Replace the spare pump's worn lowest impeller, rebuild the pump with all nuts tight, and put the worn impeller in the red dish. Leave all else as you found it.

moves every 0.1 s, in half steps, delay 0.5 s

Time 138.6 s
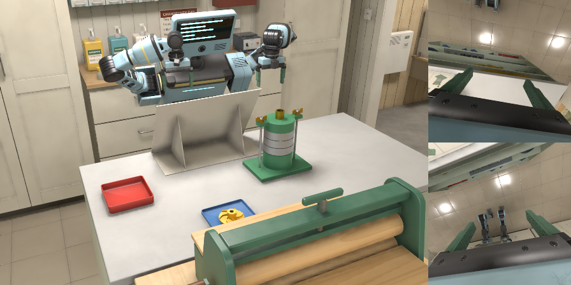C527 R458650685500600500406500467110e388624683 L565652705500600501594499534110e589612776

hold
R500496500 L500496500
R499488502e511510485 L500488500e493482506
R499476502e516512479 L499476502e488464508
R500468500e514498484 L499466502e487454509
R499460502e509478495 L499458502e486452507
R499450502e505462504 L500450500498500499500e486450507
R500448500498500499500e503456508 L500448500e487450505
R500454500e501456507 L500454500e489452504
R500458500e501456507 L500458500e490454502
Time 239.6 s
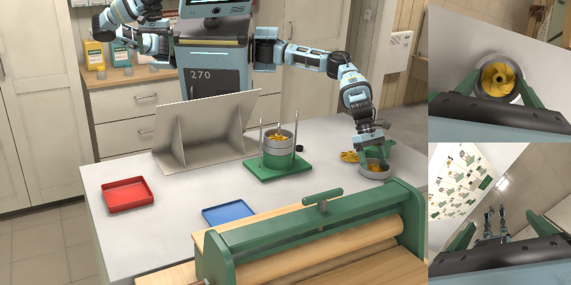C527 R443599645500600500402499518110e386580681 L647689574522587455411500455075e632621673

L496468501500502500500
L485444502500504500500
L461428505500508500500
L439426508500512500500
L424428510500514500500
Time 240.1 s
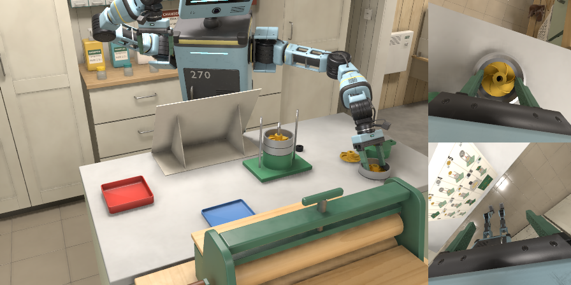C527 R443599645500600500402499518110e386580681 L647689574522587455411500455067e632621673

L417434512500514500500
L413438511500514500500
L411442510502514501500e497482495
L409442511501514503500e495480490
L406444513499514502500
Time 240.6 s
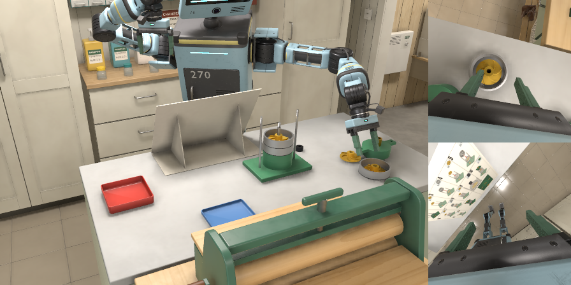C527 R443599645500600500402499518110e386580681 L637673576519586454408500462067e634617677

L406446513500514500500
L406448513502514501500
L406452513502514501500
L404454512500512500500
L402460513500512500500e475478465
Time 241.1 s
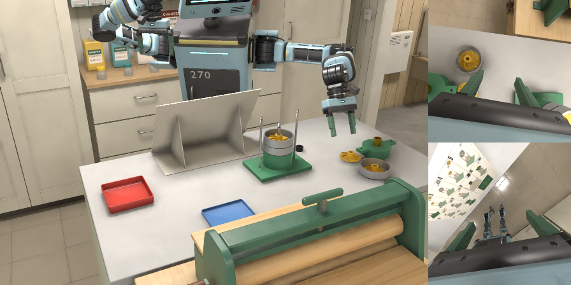C527 R443599645499600500402499518110e386580681 L613656579513586451403499474067e634613678

L399472515502514501500e473480464
L397488514500514500500e468482461
L402510513500514500500
L419542510500514500500
L439566508501512503500
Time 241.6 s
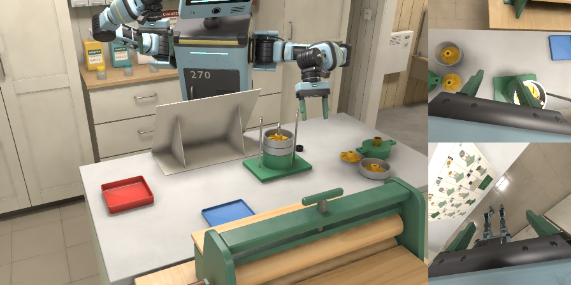C527 R443599645499600500402499518110e386580681 L587643582507586450401500486067e630609671

L465574504501512503500
L485564502500510500500
L496534501
hold
L500500500
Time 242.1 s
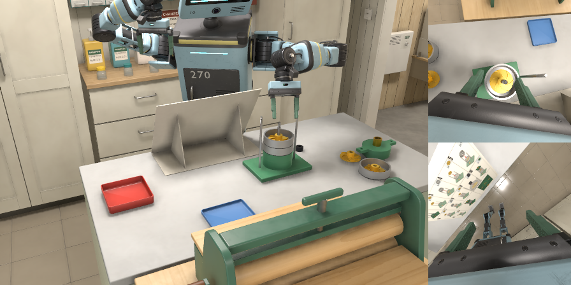C527 R443599645500600500402499518110e386580681 L562646586501587450400500499067e623606661

hold
L502504501
L502516501
L502526501
L500526500
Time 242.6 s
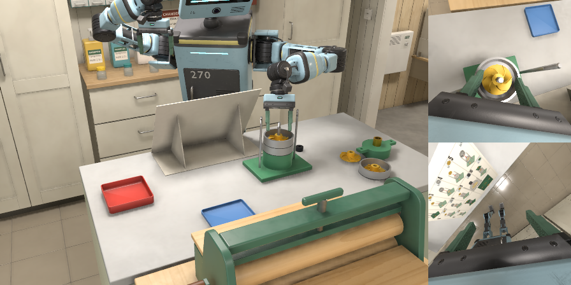C527 R443599645499600500402499518110e386580681 L559656586498587450400500504067e622611660

L500520500
L500512500
L500504500500500500524
L500498500
hold
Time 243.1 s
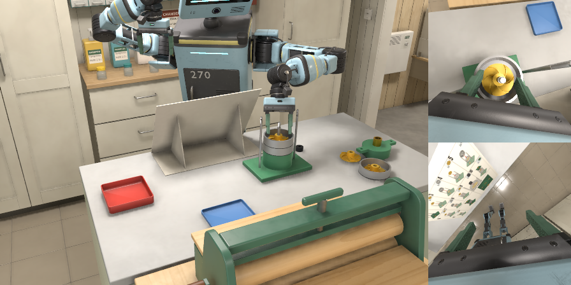C527 R443599645500600500402499518110e386580681 L559660586498587450400500504067e622612660

hold
hold
hold
hold
L500496500
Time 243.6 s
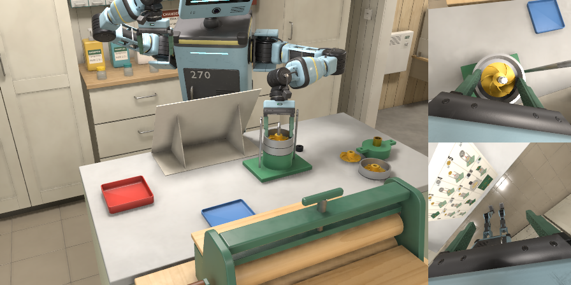C527 R443599645500600500402500518110e386580681 L559663586498587450400500504080e622613660

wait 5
L499476502
L499454504
L497428501
L497414501e499466502
L499406502e497464501
L501406503497498501500e496466501
L516406509497488501500
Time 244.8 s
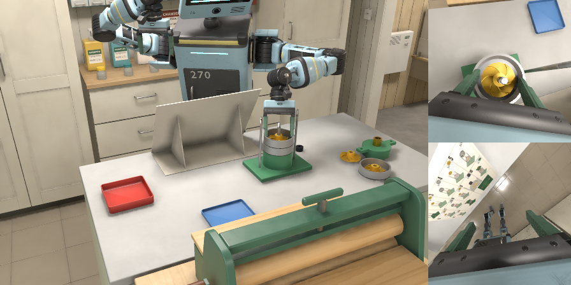C527 R443599645499600500402499518110e386580681 L559661586498587451400500504082e622613660

L536410518498476499500
L565428533500470500500
L587452544500470500500
L600478550498470499500
L602496550498470499500
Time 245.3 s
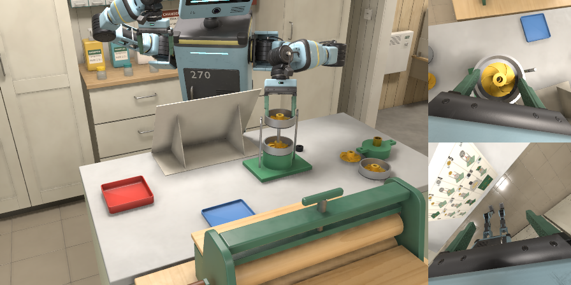C527 R443599645499600500402499518110e386579681 L559640587498587451400500503082e621605660

L594522548500468500500
L585546543500468500500
L570570537500470500500
L558586530500470500500
L543596524500468500500
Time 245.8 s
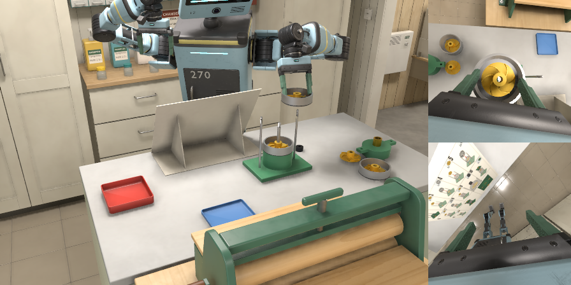C527 R443599645500600500402500518110e386579681 L578625595511587451402500478082e628602669

L529600520500468500500
L521602515500470500500
L517602512500470500500
L513604510500468500500e495510484
L508604509501470498500e488508471
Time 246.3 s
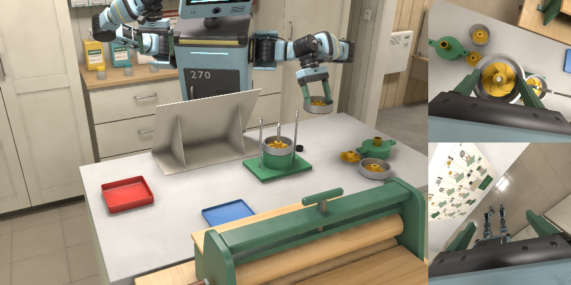C527 R443599645500600500402499518110e386580681 L599640606524587457413500451082e638610685

L504588508501474498500
L500570506502478501500
L499538504500488500500
hold
hold
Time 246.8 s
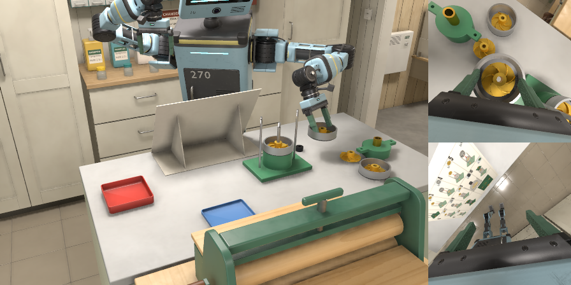C527 R443599645499600500402499518110e386580681 L606670609536587465431499427082e638615686

hold
hold
hold
hold
hold
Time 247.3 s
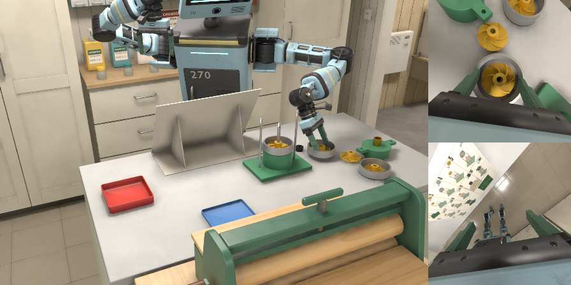C527 R443599645499600500402499518110e386579681 L607686610541587471444500417082e636618680

hold
hold
hold
L497502501
L497510501
L499514502
L500512500
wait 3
